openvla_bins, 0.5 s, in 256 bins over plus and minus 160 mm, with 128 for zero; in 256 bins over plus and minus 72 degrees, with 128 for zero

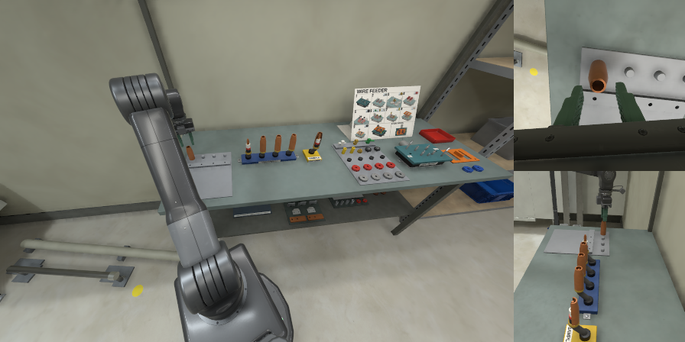R -356 -142 875, 0 71 70, 94 -23 23, 41. Base. Camera 620, 0 -71 -70

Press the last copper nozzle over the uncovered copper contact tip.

127 128 130 128 128 127 95 128 128 128
